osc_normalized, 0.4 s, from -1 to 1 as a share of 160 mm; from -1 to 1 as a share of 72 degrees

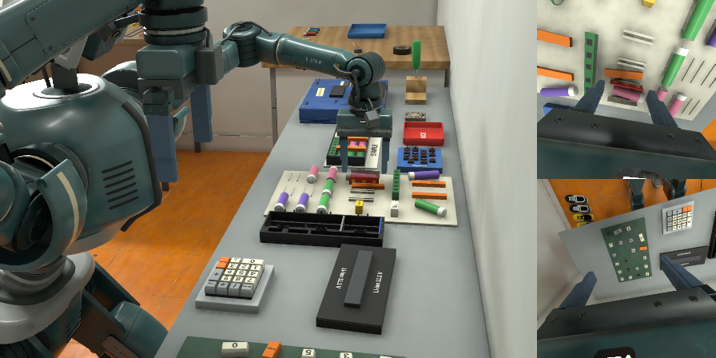R 319 -264 327, 0 0 -100, 0 100 0, 110. L 463 391 49, 0 0 -100, -100 -1 0, 72. Base. Camera 564 -907 577, -21 89 -39, 98 22 -4

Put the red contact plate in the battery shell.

[0.000, 0.000, 0.000, 0.000, 0.000, 0.000, -1.00, -0.002, 0.001, -0.092, 0.000, 0.000, 0.000, -0.30, 0.000, 0.000, 0.000]
